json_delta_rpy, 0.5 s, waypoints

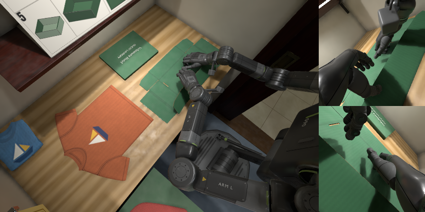R 543 -173 -2, 6 1 -100, 98 21 6, 0, tips 64 96 79, 23 81 105, 5 84 110, -14 78 106, -31 69 91. L 508 -47 64, 23 -19 -95, -76 58 -30, 53, tips 16 -13 124, 21 -80 125, 4 -80 125, -12 -81 122, -28 -83 109. Base. Camera 368 413 857, 19 -31 -93, -76 -64 6

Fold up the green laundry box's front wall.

{"right": {"position": {"x": -6.9, "y": -0.7, "z": -22.2}, "rotation": {"roll": -0.3, "pitch": 3.6, "yaw": 0.1}, "thumb": {"thumb_x": 0.1, "thumb_y": -0.1, "thumb_z": 0.0}, "index": {"index_x": 0.0, "index_y": 0.2, "index_z": -0.2}, "middle": {"middle_x": 1.1, "middle_y": 0.0, "middle_z": 8.0}, "ring": {"ring_x": 0.0, "ring_y": 0.7, "ring_z": 0.3}, "little": {"little_x": -0.5, "little_y": 0.5, "little_z": 0.0}}, "left": {"position": {"x": -10.3, "y": 6.1, "z": -1.0}, "rotation": {"roll": -3.8, "pitch": -5.7, "yaw": -0.2}, "grip": 0.45, "thumb": {"thumb_x": -6.7, "thumb_y": -8.7, "thumb_z": -0.9}, "middle": {"middle_x": 0.0, "middle_y": 0.2, "middle_z": 0.0}, "ring": {"ring_x": 0.0, "ring_y": 0.1, "ring_z": 0.0}}}
